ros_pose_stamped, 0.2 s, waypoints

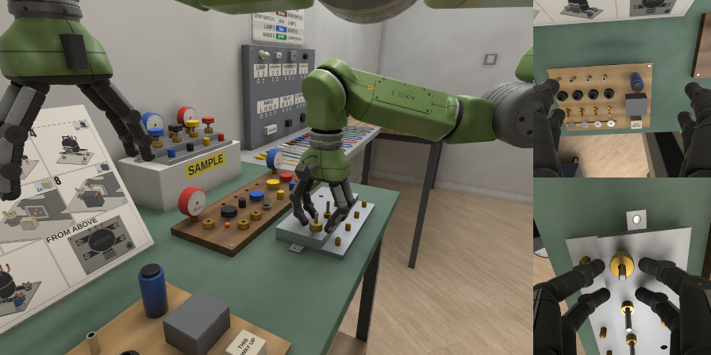R 390 -32 29, 0 0 -100, 100 0 0, 34, tips 18 -25 146, 18 25 147, -18 22 146, -18 -22 146. L 529 324 213, 0 0 -100, 0 -100 0, 126, tips 18 74 147, 18 -74 147, -18 -74 147, -18 74 147. Base. Camera 156 473 323, 55 -76 -35, -81 -59 0
right_pose: {position: {x: 0.3897, y: -0.0317, z: 0.0289}, orientation: {x: 0.707, y: 0.707, z: 0.000, w: 0.000}}
right_gripper: {position: 0.0342}
right_thumb: {thumb_x: 0.0180, thumb_y: -0.0252, thumb_z: 0.1464}
right_index: {index_x: 0.0184, index_y: 0.0251, index_z: 0.1466}
right_middle: {middle_x: -0.0184, middle_y: 0.0223, middle_z: 0.1457}
right_ring: {ring_x: -0.0184, ring_y: -0.0219, ring_z: 0.1460}
left_pose: {position: {x: 0.5289, y: 0.3235, z: 0.2132}, orientation: {x: -1.000, y: 0.000, z: 0.001, w: 0.000}}
left_gripper: {position: 0.1261}
left_thumb: {thumb_x: 0.0184, thumb_y: 0.0740, thumb_z: 0.1466}
left_index: {index_x: 0.0184, index_y: -0.0741, index_z: 0.1465}
left_middle: {middle_x: -0.0184, middle_y: -0.0741, middle_z: 0.1465}
left_ring: {ring_x: -0.0184, ring_y: 0.0741, ring_z: 0.1465}
base: {forward: 0.0000, left: 0.0000, turn_left: 0.000}

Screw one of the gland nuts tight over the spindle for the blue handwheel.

right_pose: {position: {x: 0.3916, y: -0.0269, z: 0.0300}, orientation: {x: 0.639, y: 0.769, z: -0.001, w: 0.000}}
right_gripper: {position: 0.0334}
right_thumb: {thumb_x: 0.0180, thumb_y: -0.0252, thumb_z: 0.1463}
right_index: {index_x: 0.0184, index_y: 0.0247, index_z: 0.1470}
right_middle: {middle_x: -0.0184, middle_y: 0.0235, middle_z: 0.1459}
right_ring: {ring_x: -0.0184, ring_y: -0.0249, ring_z: 0.1467}
left_pose: {position: {x: 0.5289, y: 0.3234, z: 0.2132}, orientation: {x: -1.000, y: 0.000, z: 0.000, w: 0.000}}
